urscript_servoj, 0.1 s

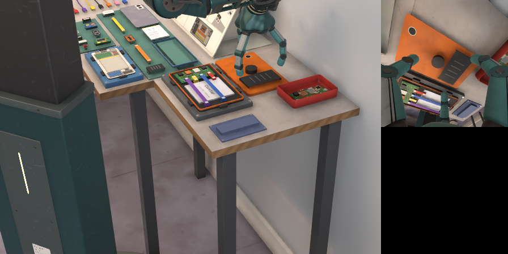R joints 39 27 63 40 -89 92, 476 -227 54, 0 0 -100, -65 -76 0, 117, tips 0 -66 152, 58 34 152, -57 33 152. Torso joints 770. Base. Camera -898 -745 836, 74 38 -56, 44 -90 -4
servoj([0.6756, 0.4772, 1.1002, 0.6983, -1.5579, 1.6016])
rq_move(54)
set_thumb([0.000, -0.066, 0.152])
set_index([0.058, 0.034, 0.152])
set_middle([-0.057, 0.033, 0.152])
set_torso([0.770])
set_base([0.000, 0.000, 0.0000])

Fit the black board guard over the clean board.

servoj([0.6725, 0.4995, 0.9809, 0.7021, -1.4810, 1.5406])
set_thumb([0.000, -0.067, 0.152])
set_middle([-0.058, 0.033, 0.153])
